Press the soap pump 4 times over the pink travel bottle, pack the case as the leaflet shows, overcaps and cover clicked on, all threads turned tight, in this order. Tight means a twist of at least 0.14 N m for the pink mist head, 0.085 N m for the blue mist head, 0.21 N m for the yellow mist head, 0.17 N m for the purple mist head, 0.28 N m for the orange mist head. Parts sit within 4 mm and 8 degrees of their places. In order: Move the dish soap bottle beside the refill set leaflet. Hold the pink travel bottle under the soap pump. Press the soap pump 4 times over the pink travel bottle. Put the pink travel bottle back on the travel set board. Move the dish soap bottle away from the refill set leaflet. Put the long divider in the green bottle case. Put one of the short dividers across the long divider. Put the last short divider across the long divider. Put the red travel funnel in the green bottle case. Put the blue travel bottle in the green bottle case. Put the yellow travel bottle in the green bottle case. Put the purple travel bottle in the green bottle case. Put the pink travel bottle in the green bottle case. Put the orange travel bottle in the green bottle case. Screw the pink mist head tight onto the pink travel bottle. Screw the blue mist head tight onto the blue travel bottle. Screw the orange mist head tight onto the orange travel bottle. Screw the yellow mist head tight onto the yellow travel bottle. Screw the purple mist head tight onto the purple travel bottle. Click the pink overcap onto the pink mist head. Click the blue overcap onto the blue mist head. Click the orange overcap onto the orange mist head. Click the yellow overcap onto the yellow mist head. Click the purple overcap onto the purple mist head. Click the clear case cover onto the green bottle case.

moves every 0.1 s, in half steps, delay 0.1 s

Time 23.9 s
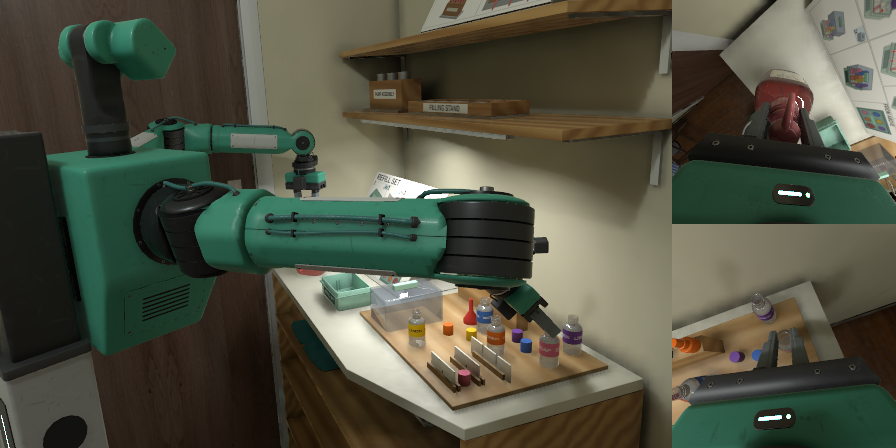C514 R594616485566574510515500401018e538544393 L473592639500600500591500459042e381528625

L513474486500456498500e518484493
L518482481500440500500e524490492
L522488480500432500500e530492491
L524492478498430500500e532490490
L524492480498430500500e530490489
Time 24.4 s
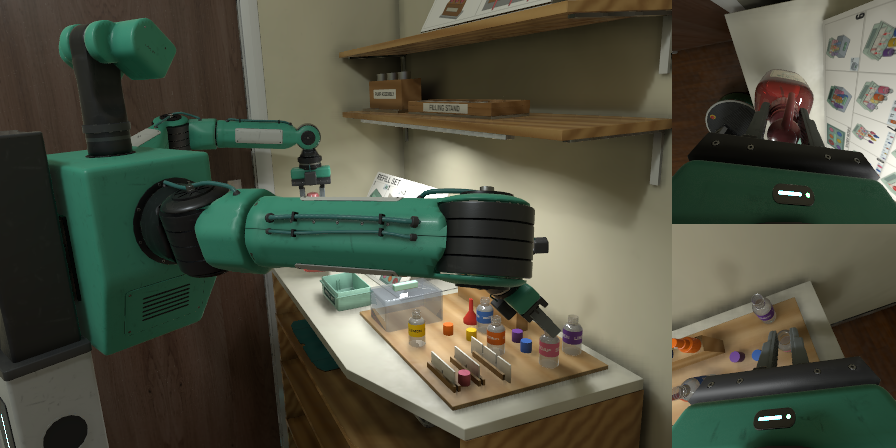C514 R594616485566574510515500401018e538544393 L479590635500600500599500514042e386525623

L522492478500430500500e530492489
L522490478500428500500e528494489
L522490478500428500500e531492487
L522492480500430500500e531492487
L522492480500430498500e531490487
